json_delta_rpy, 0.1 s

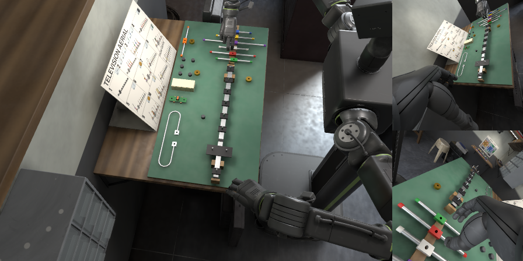R 458 -319 87, -1 0 -100, -1 100 0, 37, tips 13 14 105, 20 62 106, 5 65 105, -9 34 56, -18 33 50. L 344 418 302, 0 0 -100, -70 72 0, 81, tips 13 10 103, 18 -89 104, 3 -90 105, -11 -90 102, -24 -88 86. Base. Camera 419 700 1122, 10 -49 -87, -99 -16 -2

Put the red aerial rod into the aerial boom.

{"right": {"position": {"x": 0.0, "y": 0.3, "z": -3.4}, "grip": 0.29}}
